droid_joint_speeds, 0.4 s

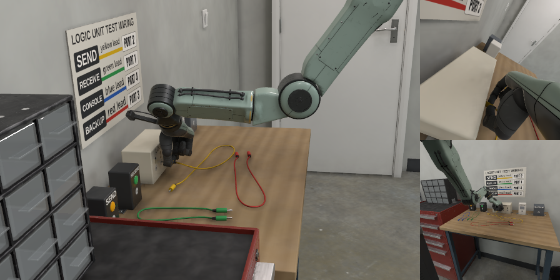R joints -30 29 66 -37 -99 102, 647 181 892, 9 4 -100, 26 -97 -1, 0, tips 22 45 128, 25 67 131, 8 54 75, -13 52 68. Torso joints 749. Base. Camera -229 1215 1438, 55 -77 -33, -82 -57 -4

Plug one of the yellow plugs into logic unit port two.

[0.00, 0.03, -0.05, 0.00, 0.02, 0.01, 1.00, 0.000, 0.000, 0.000, 0.000, 0.000, 0.000, 0.000, 0.000, 0.000, 0.000, 0.000, 0.000, 0.000, 0.000, 0.000, 0.000]
